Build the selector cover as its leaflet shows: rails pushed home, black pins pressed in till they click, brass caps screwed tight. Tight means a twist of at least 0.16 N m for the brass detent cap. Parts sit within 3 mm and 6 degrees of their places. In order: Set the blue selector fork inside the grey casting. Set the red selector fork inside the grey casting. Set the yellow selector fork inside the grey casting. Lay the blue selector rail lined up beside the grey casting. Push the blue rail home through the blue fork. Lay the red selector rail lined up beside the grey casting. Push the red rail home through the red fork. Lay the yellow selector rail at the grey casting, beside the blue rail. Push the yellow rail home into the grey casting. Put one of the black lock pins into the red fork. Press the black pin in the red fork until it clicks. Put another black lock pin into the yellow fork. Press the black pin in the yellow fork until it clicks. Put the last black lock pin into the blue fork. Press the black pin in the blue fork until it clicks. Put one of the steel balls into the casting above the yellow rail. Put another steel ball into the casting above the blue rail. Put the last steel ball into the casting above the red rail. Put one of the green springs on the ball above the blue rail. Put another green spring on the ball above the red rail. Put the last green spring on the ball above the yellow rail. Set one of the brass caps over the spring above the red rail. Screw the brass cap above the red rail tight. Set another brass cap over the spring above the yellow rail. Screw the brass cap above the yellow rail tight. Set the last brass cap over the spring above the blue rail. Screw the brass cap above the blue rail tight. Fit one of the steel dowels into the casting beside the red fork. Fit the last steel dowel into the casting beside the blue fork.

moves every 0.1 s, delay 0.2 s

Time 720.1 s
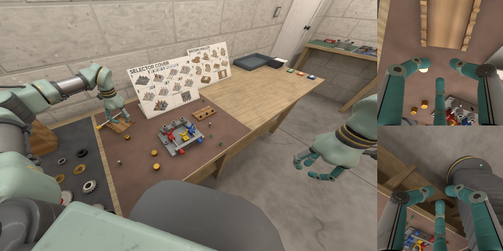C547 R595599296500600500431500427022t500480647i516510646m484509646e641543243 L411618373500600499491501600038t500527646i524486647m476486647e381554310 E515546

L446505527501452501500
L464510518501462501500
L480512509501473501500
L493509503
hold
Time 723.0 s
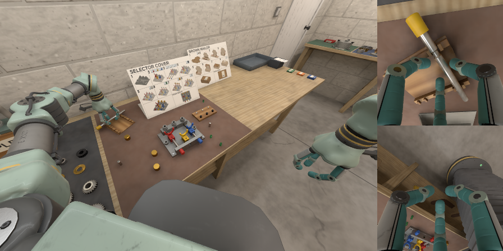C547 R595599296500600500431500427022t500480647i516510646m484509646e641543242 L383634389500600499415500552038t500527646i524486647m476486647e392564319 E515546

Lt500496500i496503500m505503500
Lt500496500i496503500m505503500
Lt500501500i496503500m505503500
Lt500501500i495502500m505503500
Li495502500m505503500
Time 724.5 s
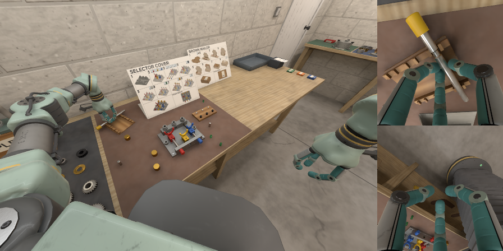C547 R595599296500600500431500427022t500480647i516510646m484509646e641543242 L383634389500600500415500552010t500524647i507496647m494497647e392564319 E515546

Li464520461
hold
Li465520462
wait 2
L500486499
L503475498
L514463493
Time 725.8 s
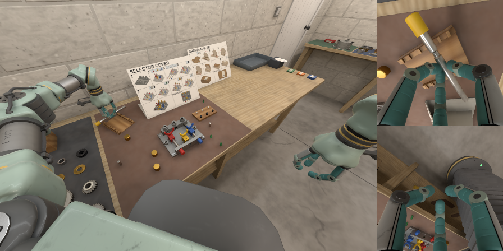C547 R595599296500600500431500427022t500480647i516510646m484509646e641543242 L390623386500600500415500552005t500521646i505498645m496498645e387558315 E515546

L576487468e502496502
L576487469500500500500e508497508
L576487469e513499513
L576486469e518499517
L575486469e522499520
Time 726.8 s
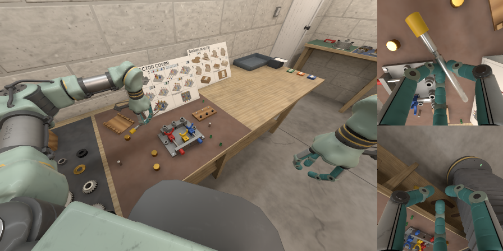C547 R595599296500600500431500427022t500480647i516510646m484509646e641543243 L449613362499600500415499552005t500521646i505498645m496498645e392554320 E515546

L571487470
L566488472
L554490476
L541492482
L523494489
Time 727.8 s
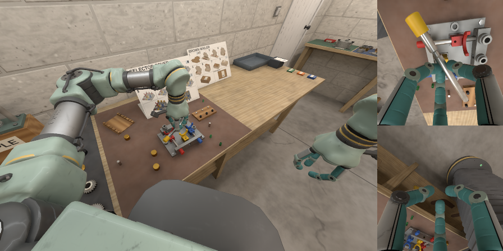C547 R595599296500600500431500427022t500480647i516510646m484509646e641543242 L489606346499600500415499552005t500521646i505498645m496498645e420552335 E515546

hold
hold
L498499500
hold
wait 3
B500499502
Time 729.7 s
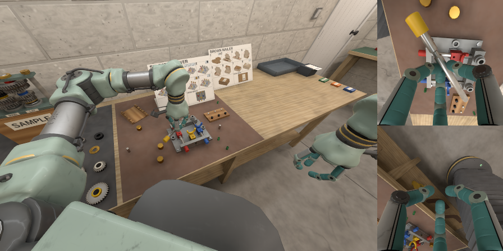C547 R595599296500600500431500427022t500480647i516510646m484509646e641543242 L489606346500600500415500552005t500521646i505498645m496498645e420552335 E515546

B507454581
B507452585
B507451587
B508450588
B508450589
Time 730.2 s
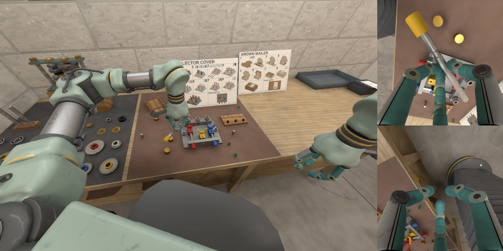C547 R595599296500600500431500427022t500480647i516510646m484509646e643543247 L489606346500600500415500552005t500521646i505498645m496498645e419552332 E515546

B508450589
B508450588
B508451586
B507453584
B507455581
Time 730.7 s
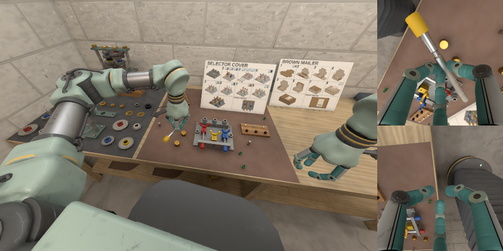C547 R595599296500600500431500427022t500480647i516510646m484509646e641543243 L489606346500600500415500552005t500521646i505498645m496498645e419552335 E515546

B507457577
B506459572
B505462566
B504466560
B504470553
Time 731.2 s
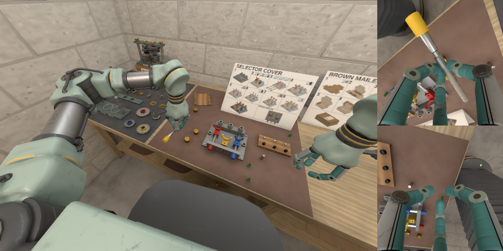C547 R595599296500600500431500427022t500480647i516510646m484509646e641543243 L489606346500600500415500552005t500521646i505498645m496498645e419552335 E515546

B503474546
B502477539
B502482532
B502487523
B501492514
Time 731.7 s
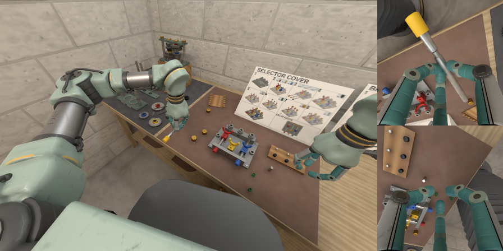C547 R595599296500600500431500427022t500480647i516510646m484509646e640543243 L488606346500600500415500552005t500521646i505498645m496498645e419552335 E515546

hold
hold
hold
E491500
E468500
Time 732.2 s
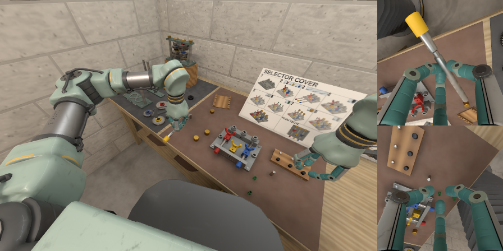C547 R595599296500600500431500427022t500480647i516510646m484509646e640543243 L488606346500600500415500552005t500521646i505498645m496498645e419552335 E515546

E436500
E410500
E403500
E419500
Li466519462m535520460
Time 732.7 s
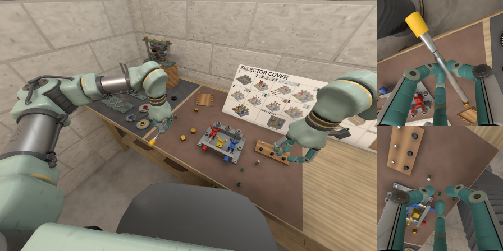C547 R580599313500600500447500415022t500480647i516510646m484509646e636543269 L467606342500600500406500535005t500521646i505498645m496498645e401552317 E504546

Lm534520460
Li467519462
Li468519462m533520461
Lm532520461
Li469519463m531520462
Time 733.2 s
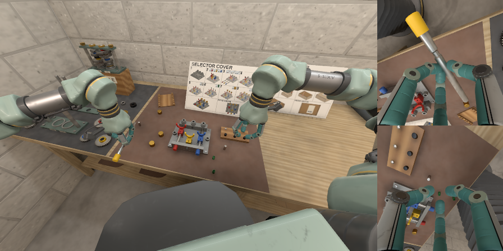C547 R555599332500600500472500404022t500480647i516510646m484509646e620543306 L437606328500600500400500508004t500521646i505498645m496498645e381552287 E488546

Li470519464m530520463
L504499497i469518465m531519464
L513502494500501500500i468518466m532519464
L528506489500502500500
L545511483500504500500i467518466m533519465
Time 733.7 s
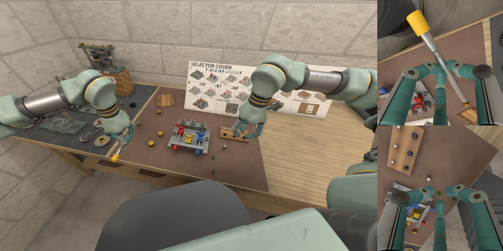C547 R554599332500600500473500404022t500480647i516510646m484509646e620543306 L437606328500600500400500507005t500521646i506499643m496499643e380552286 E488546

L559515478500504500500
L568519474500505500500i466518465m534519464
L572520473500505500500
L573520472500505499500
L574520472500505499500i465519465
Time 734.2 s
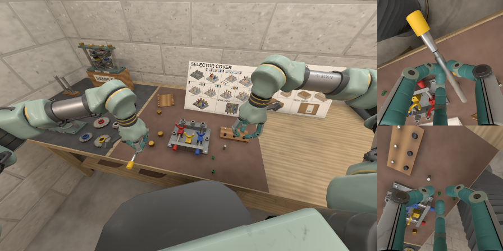C547 R554599332500600500473500404022t500480647i516510646m484509646e620543306 L454611322499600500401500512004t500521646i505499643m496499643e390557295 E488546

L573520471500505499500m535520464
L568521473500505499500
L554525478500505499500
L536528485i464519464m535520463
L519529491500503500500
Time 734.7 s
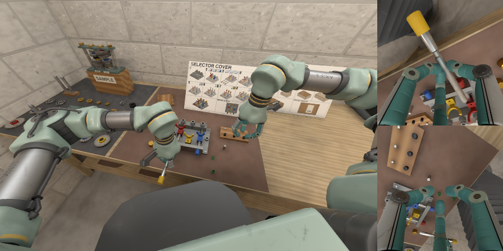C547 R554599332500600500473500404022t500480647i516510646m484509646e619543306 L484620311500600499402500519004t500521646i505499644m496498644e414566308 E488546

L507524495
L501515498
Lm536520462
hold
hold
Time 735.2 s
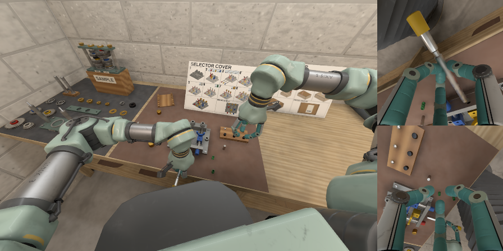C547 R554599332500600500473500404022t500480647i516510646m484509646e619543306 L493631307500600499403500522004t500521646i505499644m496498644e423574309 E488546

hold
hold
L499498500500499500500
L500498501501498500500
L500498502501497500500
L501498502501497500500
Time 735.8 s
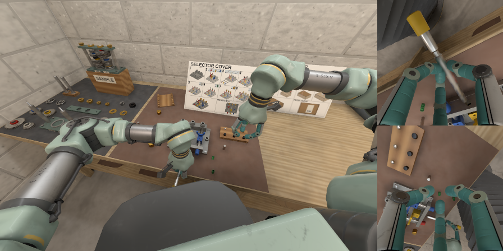C547 R554599332500600500473500404022t500480647i516510646m484509646e619543306 L493632308500600499403500522004t500521646i505499644m496498645e423575309 E488546

L501498503
L501498504
L500498505
L500498506
L501498506
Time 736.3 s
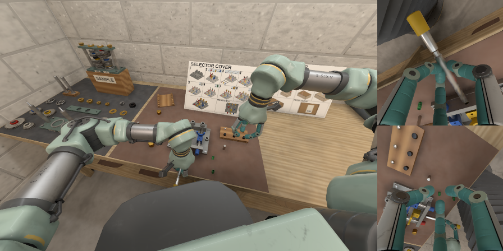C547 R554599332500600500473500404022t500480647i516510646m484509646e619543306 L494632309500600500402500519004t500521646i505499644m496498645e424575309 E488546

L501498506
L501498506
L501498506
L501498506
L501498506
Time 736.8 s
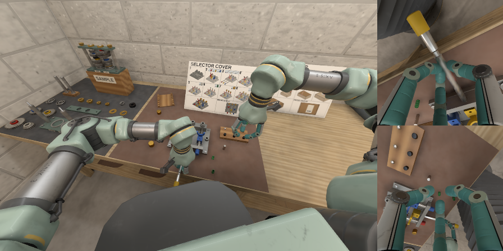C547 R554599332500600500473500404022t500480647i516510646m484509646e619543306 L494632312500600500402500519004t500521646i505499644m496498645e424574309 E488546

L501498505
L501498505
L501498506
L501498506
L501498506
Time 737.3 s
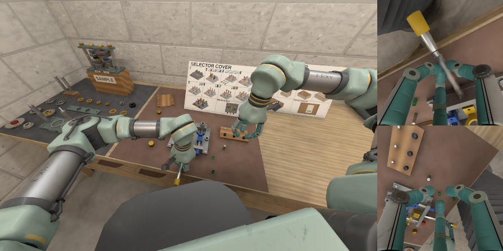C547 R554599332500600500473500404022t500480647i516510646m484509646e619543306 L495632315500600500402500519004t500521646i505499644m496498645e425574310 E488546

L501498505
L501497506
L501497506
L501498506
L501498506
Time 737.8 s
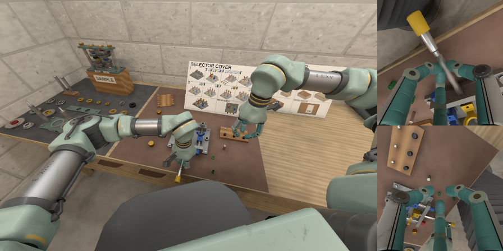C547 R554599332500600500473500404022t500480647i516510646m484509646e619543306 L496632318500600500402500519004t500521646i505499644m496498645e426573310 E488546

L500498506
L500498506
L500498506
L501498506
L501498505
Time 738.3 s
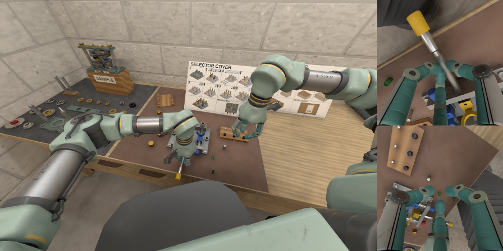C547 R554599332500600500473500404022t500480647i516510646m484509646e619543306 L496632321500600500402500519004t500521646i505499644m496498645e426573310 E488546

L501498505
L501498505
L501498506
L501498506
L501498506
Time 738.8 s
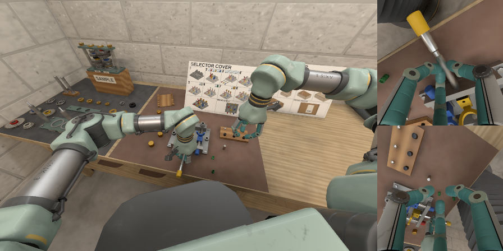C547 R554599332500600500473500404022t500480647i516510646m484509646e619543306 L497632323500600500402500519004t500521646i505499644m496498645e427572310 E488546

hold
hold
hold
hold
Lt500479490i476513481m524514480
Lt500496499i495503498m505503498
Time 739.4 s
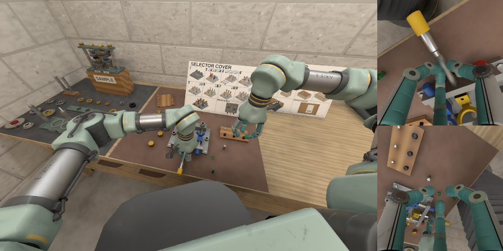C547 R554599332500600500473500404022t500480647i516510646m484509646e619543306 L497632325500600500402500519004t500521646i505499644m496498645e428572311 E488546

Lt500501500i501500500m499500500
Lt500502499i502499499m498499499
L499499499t500503499i502499499m498499499
Lt500506500i507495500m493496500
Lt500506501i512492501m487492501
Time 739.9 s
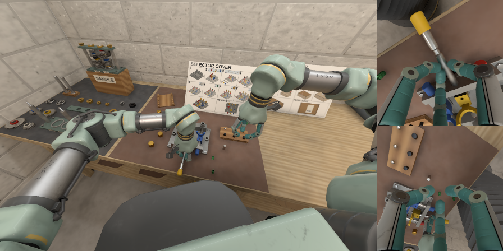C547 R554599332500600500473500404022t500480647i516510646m484509646e619543306 L497632326500600500402500519010t500524646i508498645m494497645e428572311 E488546

Lt500502500i511492501m487492501
Lt500498500i507494501m491494501
Lt500495500
L500494499t500498501i503498501m497498501
L500484499500502499500
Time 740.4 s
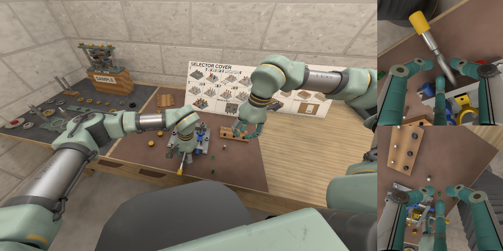C547 R554599332500600500473500404022t500480647i516510646m484509646e619543306 L497632326500600500402500519032t500527646i520489646m480489646e428572311 E488546

L497474492500508499500
L491472476500519500500m499499500
L485476458500529500500
L481484444500535500500
L480493443500534500500
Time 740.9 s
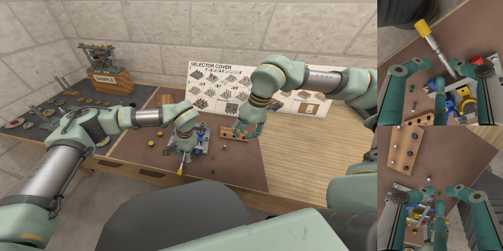C547 R554599332500600500473500404022t500480647i516510646m484509646e619543306 L497626324501600500404501526035t500526647i522487647m478488647e427568311 E488546

L485504456500528500500
L491510473500520500500
L496509488499512500500
hold
hold
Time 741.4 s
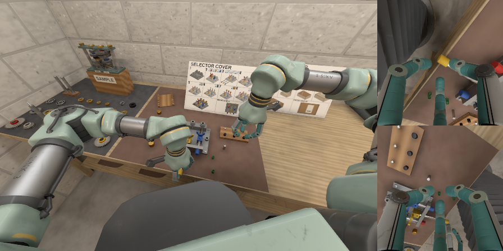C547 R554599332500600500473500404022t500480647i516510646m484509646e619543306 L491624305501600501423500564036t500526647i522487647m478487647e420565310 E488546

L499499498500500500500
hold
hold
L499505499
L499512499
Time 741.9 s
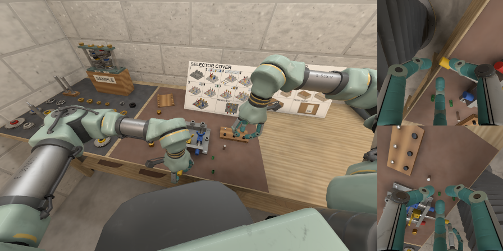C547 R554599332500600500473500404022t500480647i516510646m484509646e619543306 L490626304500600500426500567036t500526647i522487647m478487647e420565310 E488546

L498517499
L499518499
L499517499
L499516499
L499511498
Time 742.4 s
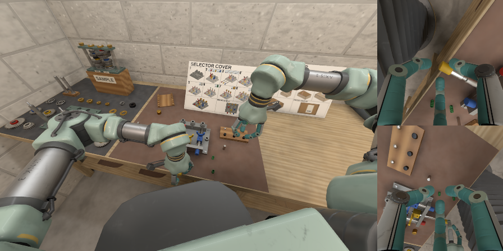C547 R554599332500600500473500404022t500480647i516510646m484509646e619543306 L490630304500600500426501567036t500526647i522487647m478487647e420569309 E488546

hold
hold
Lt500495500i496502500m504502500
Lt500494500m504503500
Lt500494500i495503500m504503500
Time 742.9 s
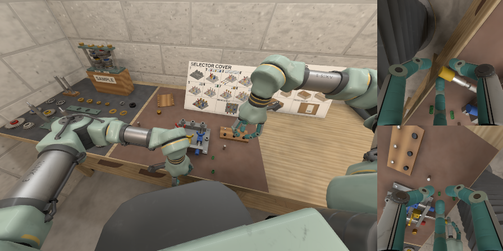C547 R554599332500600500473500404022t500480647i516510646m484509646e619543306 L490635304500600500426500567035t500526647i522487647m478487647e420572309 E488546

Lt500494500i495503500m505503500
Lt500494500i495503500m505502500
Lt500499500i495503500m502501500
Lt500500499i495503500m500500499
Li495503500
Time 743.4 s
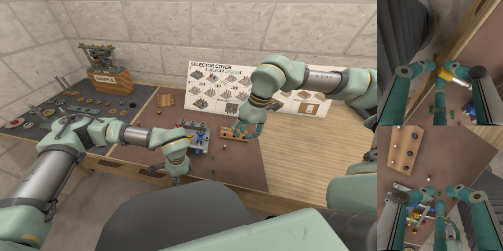C547 R554599332500600500473500404022t500480647i516510646m484509646e619543306 L490635304500600500426500567020t500518648i515491647m483490647e420572309 E488546

Li495503499
Li495503500
Li495503500
Li496503500
Lt500497499i497502498m503502499
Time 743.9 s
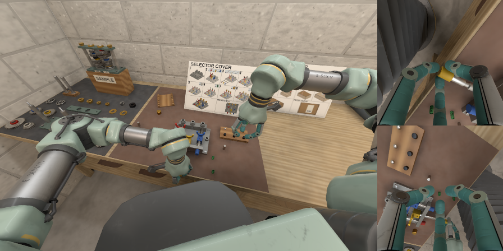C547 R554599332500600500473500404022t500480647i516510646m484509646e619543306 L490635304500600500426500567016t500519647i508495647m483489647e420572309 E488546

Lt500493497i494503495m508505496
Lt500492497i493504495m509506496
hold
hold
hold
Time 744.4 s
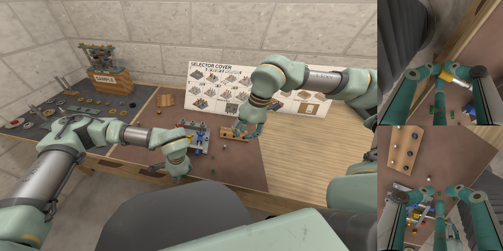C547 R554599332500600500473500404022t500480647i516510646m484509646e619543306 L490635304500600500426500567011t500517646i505497646m484490646e420572309 E488546

hold
L499497499
L499494499
L500492500
L500492502
L502494509
L503496517
L504497520
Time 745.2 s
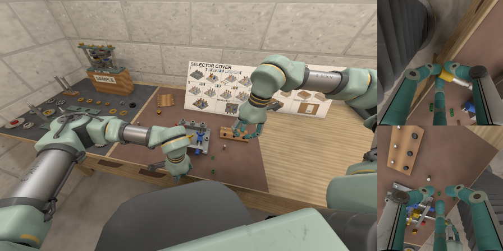C547 R554599332500600500473500404022t500480647i516510646m484509646e619543306 L490633305500600500426501567011t500517646i505497645m484490646e420570309 E488546

L504498520t500493497m508507496
L504498519t500492496i493504496m510508495
L504498519501500500500t500491496i492504495m511508494
L504498520t500490496
L504498520m511509494
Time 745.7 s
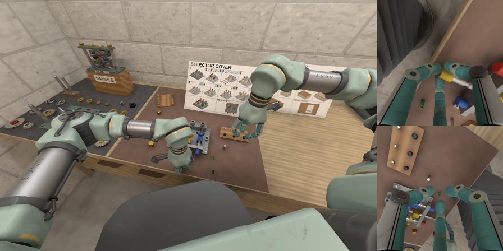C547 R554599332500600500473500404022t500480647i516510646m484509646e619543306 L492632312500600499426501567011t500517646i504497645m484490646e421569310 E488546

L504499519
L503499517
L502498514
L502498512
L502498510
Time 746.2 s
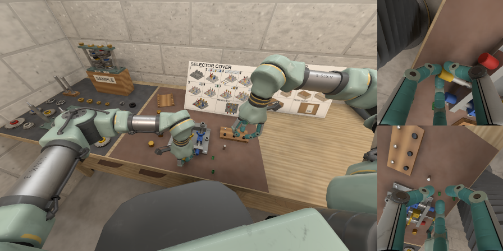C547 R554599332500600500473500404022t500480647i516510646m484509646e619543306 L494632320500600500426500567010t500516646i504497645m485490646e424568310 E488546

L502498510
L502499510
L502498512
L502498513
L502498512
